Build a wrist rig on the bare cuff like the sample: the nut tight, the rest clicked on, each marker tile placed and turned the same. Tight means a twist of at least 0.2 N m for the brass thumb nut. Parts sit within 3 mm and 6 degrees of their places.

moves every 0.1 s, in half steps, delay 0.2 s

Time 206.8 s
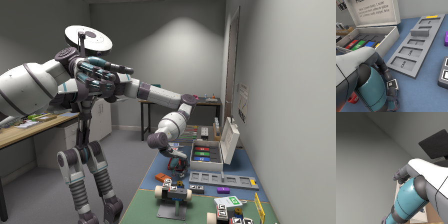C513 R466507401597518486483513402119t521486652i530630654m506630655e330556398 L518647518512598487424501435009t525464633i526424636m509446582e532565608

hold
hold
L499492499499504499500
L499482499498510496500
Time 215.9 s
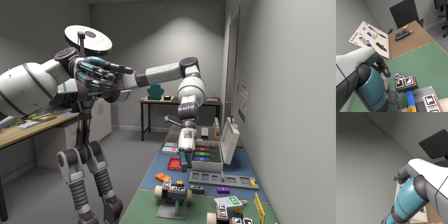C513 R466507401597518486484513402119t521486652i530630654m506630655e330556398 L516602455498600491494509599028t524475635i524408637m509445592e533505592

L505466603480482477500t498502503
L499468606479482476500
L498478602477480477500t501501501
L500486588478482480500t502501500e476562615
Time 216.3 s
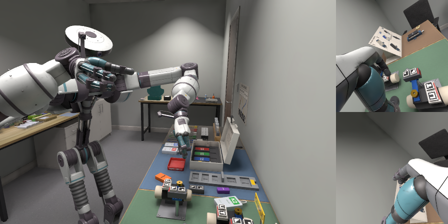C513 R467507401597518486484513402119t521486652i530630654m506630655e330556398 L517595474515596478484524596038t520482643i522402645m509445592e533517622

L502494564482486484500
L504498538489490488500t501500500
L502502515
L503502503499498499500
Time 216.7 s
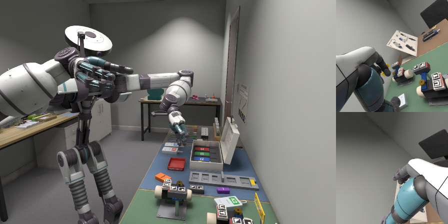C513 R466507401597518486483513402119t521486652i530630654m506630655e330556398 L517591490530589466478541589039t522483643i522402645m509445592e529528640

L501502499500500500500
hold
hold
hold
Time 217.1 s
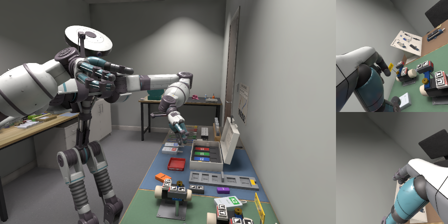C513 R466507401597518486483513402119t521486652i530630654m506630655e330556398 L518591491532588466478542588038t522482643i522402645m509445592e529529641

hold
hold
hold
hold
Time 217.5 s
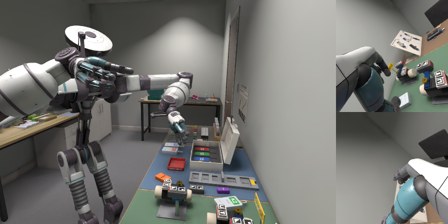C513 R466507401597518486483513402119t521486652i530630654m506630655e330556398 L518591491532588466477542588038t522482643i522402645m509445592e529529641

hold
hold
hold
hold
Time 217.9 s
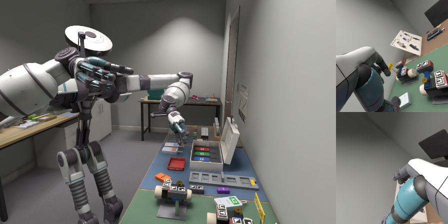C513 R466507401597518486483513402119t521486652i530630654m506630655e330556398 L518591491532588466477542588038t522482643i522402645m509445592e529529641

hold
hold
hold
hold
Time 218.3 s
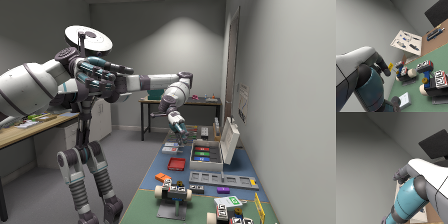C513 R466507401597518486483513402119t521486652i530630654m506630655e330556398 L518591491532588466477542588038t522482643i522402645m509445592e529529641

done
